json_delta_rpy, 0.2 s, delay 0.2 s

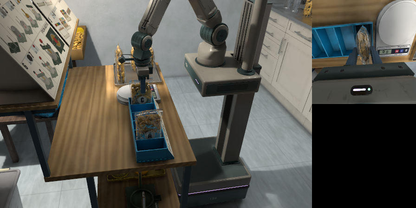R 463 218 124, 0 0 -100, -1 -100 0, 35. Base. Camera 601 1286 747, -16 -82 -55, -98 18 1

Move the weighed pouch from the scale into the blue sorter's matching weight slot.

{"arm": {"grip": 0.45}}
